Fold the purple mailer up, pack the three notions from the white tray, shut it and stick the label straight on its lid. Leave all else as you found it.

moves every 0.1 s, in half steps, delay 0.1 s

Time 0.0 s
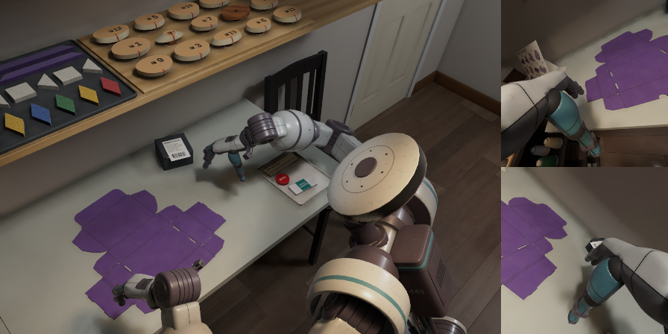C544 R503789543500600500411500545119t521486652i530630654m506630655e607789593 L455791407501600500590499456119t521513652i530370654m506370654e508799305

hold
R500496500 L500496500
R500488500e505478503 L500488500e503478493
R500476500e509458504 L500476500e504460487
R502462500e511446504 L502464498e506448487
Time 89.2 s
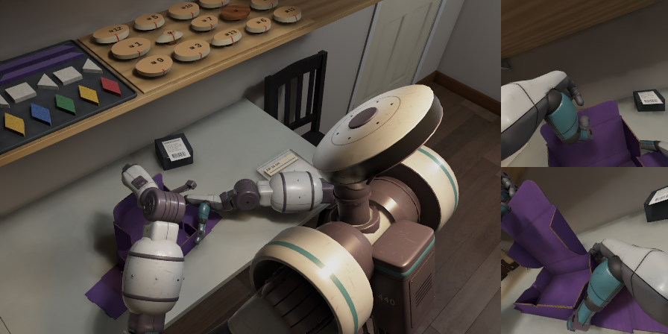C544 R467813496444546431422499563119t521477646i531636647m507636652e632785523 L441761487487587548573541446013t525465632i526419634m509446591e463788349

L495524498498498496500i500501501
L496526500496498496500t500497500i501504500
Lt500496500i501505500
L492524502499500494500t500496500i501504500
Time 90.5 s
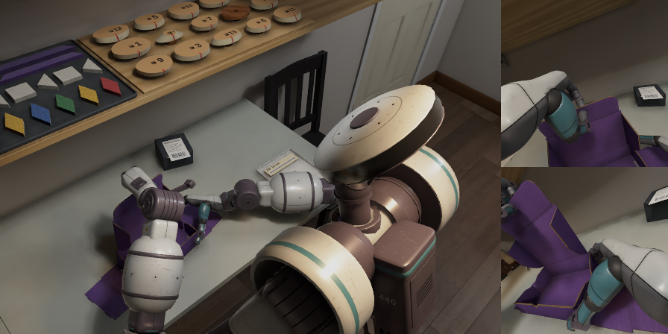C544 R467813496444546432422499563119t521477647i531636647m507636652e632785523 L441764487489589545575537445000t525455631i528433632m509444584e462788350

L492518502t501485493i502511494m500500497
L488518504m500500497
L474522515504500503500t501484492i502514493
L459528530505500506500t500484493e505502497
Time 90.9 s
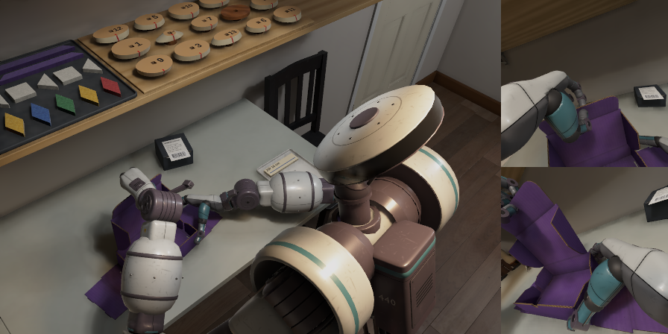C544 R467813496444546431422499563119t521477647i530636647m507636652e632785523 L439764487489588546575537446000t527453631i532433633m509443580e463788350

L446542539511500512500m500501499e513508494
L438554542513502518500
L440566541511502517500
L443572538508500512500
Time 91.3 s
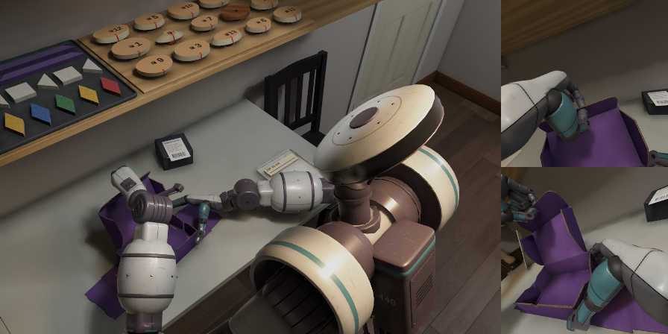C544 R467813496444546431422499563119t522477647i531636647m507636652e632784523 L429770495482584552571548448000t526451631i529432633m509444579e464789350

L452580533
L458584528
L465586524
L470588520499500498500e517514507
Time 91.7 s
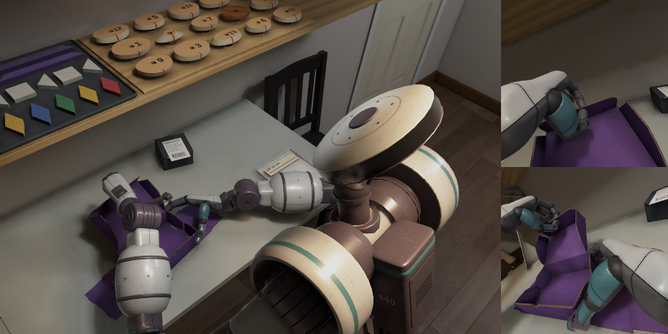C544 R467813496444546431422499563119t521477646i531636647m507636652e632784524 L419785502479582554569551449000t525451632i529432634m509444579e468793353

L474590520494500492500e504504512
L477586516488500486500e493496517
L482576513487500484500e491492518
L488560508491500487500t501489494i502513493e491494513
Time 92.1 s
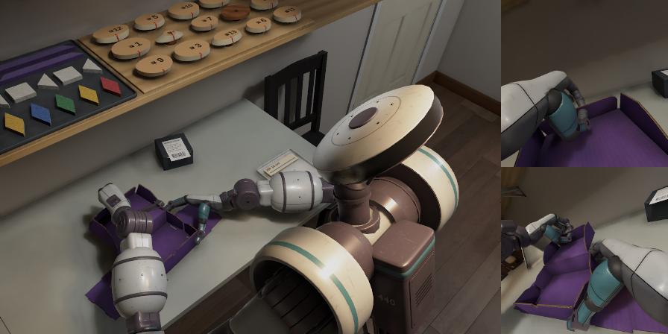C544 R467813496444546431422499562119t522477647i530636647m507636652e632784524 L414803505485586549573543447000t525451632i528432634m509444579e469794355

L495516503497500495500t500496498i500505498
L501476497503500505500t500499500i501500500
R501508502 L504444494507500510500t501500500i501500499
L507438492506500508500t500499500
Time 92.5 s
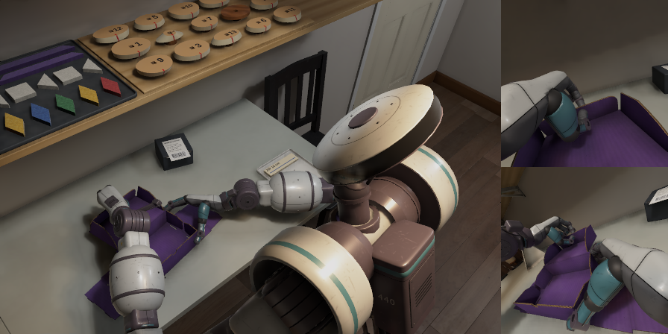C544 R467813496444546431422499563119t522477646i530636647m507636652e632784524 L414803506487587548574541446000t525452632i528431635m509444579e468793357

L508444494t500501500i500501499
L507456496498500501500t500502500i500499500
L505462497496500497500t500506500i500495500m500500501e480484501
L504462498498500496500t500502500i500497500m500501504e479482502
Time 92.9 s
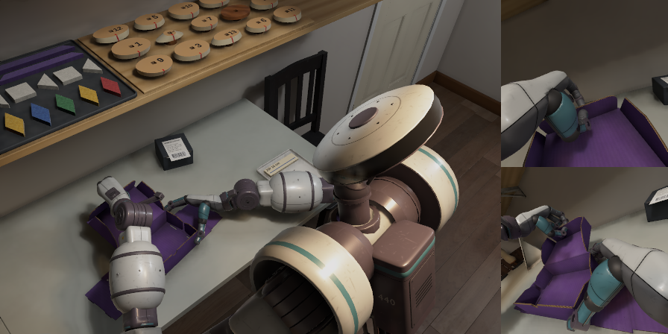C544 R467813496444546431422499563119t521477646i531636647m507636652e632784524 L415792505485586549573543447000t525453632i528429635m509444579e466792356

L505462497498500496500t499504501i499495500m500502504
L506464495m500502506
L510454493499500498500t499506501i498494500m500502507
L513448491t500503500i499498500m500502508
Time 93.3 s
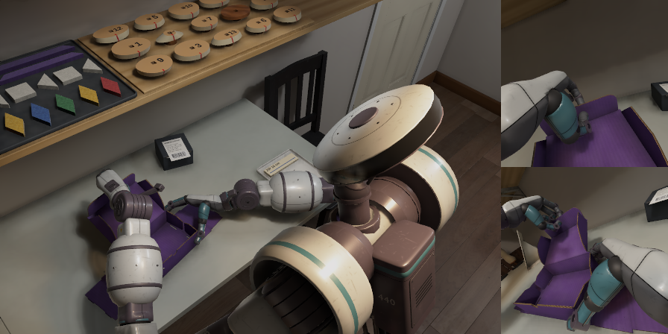C544 R467813496444546431422499563119t521477646i531636647m507636652e632784524 L416783504486587548574542447003t525458633i527423635m509447584e462788357

L516442487499500498500t500505500i499496500m500499507
L520444481497504499500t500503500i499500500m500498505
L528468454490520498500t499506501i499497500
Rm499484502 L536496426482538496500t500503500i500499500e448430401
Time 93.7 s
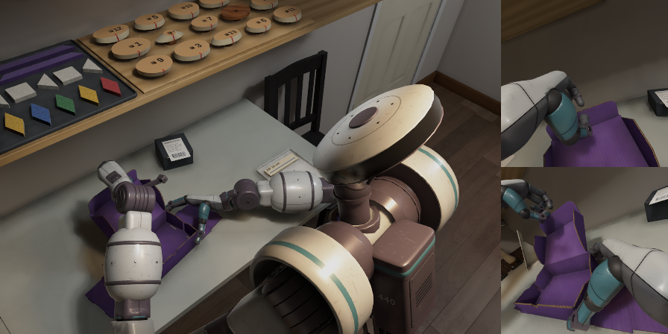C544 R467813496444546431422499563119t521477646i531636647m507636652e632784524 L421771500488587547572540444010t525463633i526420635m509446593e459786357

L537512410477548494500t500505500i500496500e444412380
L538514407476550492500t500502500i500498500e453408389
L534520407478546488500t500505500i499495500e468418397
L527526408482538487500t500507501i499493500e484426401
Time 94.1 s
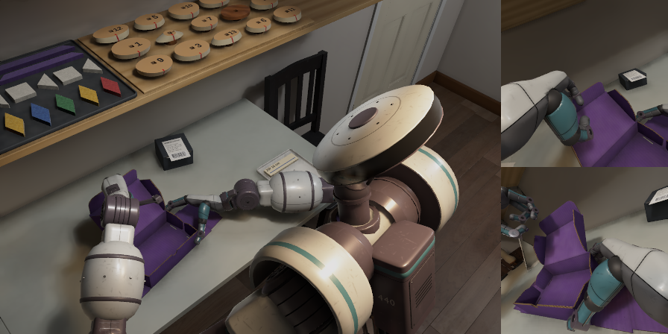C544 R467813496444546431422499563119t521477646i531636647m508636652e632784524 L430773481504594534551527418016t524467633i526416635m509446593e449770336

L517534404487522484500t500509501i499491500
L508538404494506479500i499494500
L505548403495498478500t500503500
L501550405495496478500
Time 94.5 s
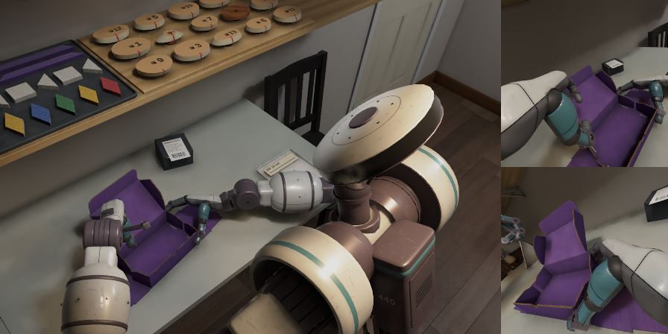C544 R467813496444546431422499563119t521477646i531636647m508636652e632784524 L434780461519595526543516411030t524476634i524408635m509446593e449757315

L500550406495496478500
L499552409496498479500
L501562417498498479500
L502576434499498476500
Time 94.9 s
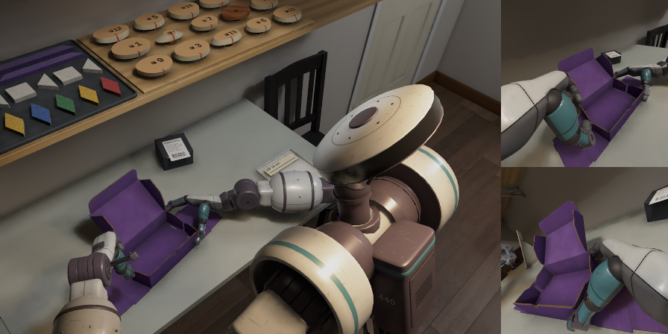C544 R467813496444546431422499563119t521477646i531636647m508636652e632784524 L435790441532591525547507412030t524476634i524407635m509446593e455743295

L503592465499498476500
L504602494501500479500
Rt499520505m498484502 L509606513500500487500
L514596524500500496500
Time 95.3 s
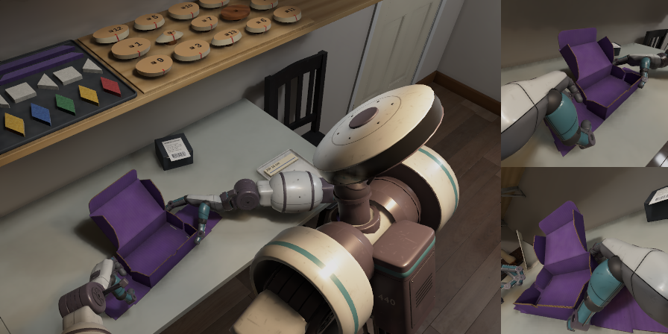C544 R467813496444546431422499563119t521477646i531636647m508636652e632784524 L437809435546585526548500412030t524476634i524407635m509446593e459745291

L521562532
L524526535
L521504532
L522502525
